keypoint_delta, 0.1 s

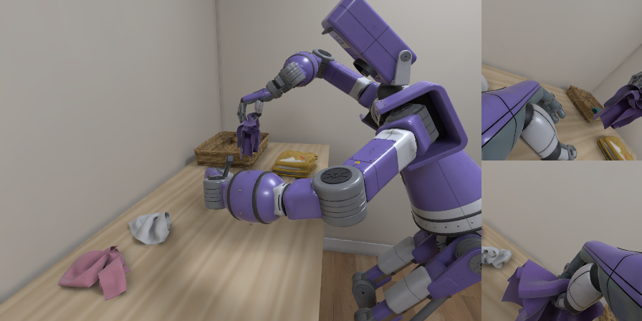R 13 220 1099, -26 96 5, -95 -27 18, 1, tips 13 34 125, 22 50 125, 5 51 125, -13 49 123. L -37 342 924, 56 26 78, 81 0 -58, 46, tips 15 -17 125, 21 -77 125, 4 -77 125, -13 -77 122. Base. Camera 1333, -1 30 95, 100 3 0

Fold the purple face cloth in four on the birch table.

R500500500496499501504501499t504524490i498486494m500494497r500498499 L503500499492498507498497500t500500500i500500501m500500500r500500500 B500500500
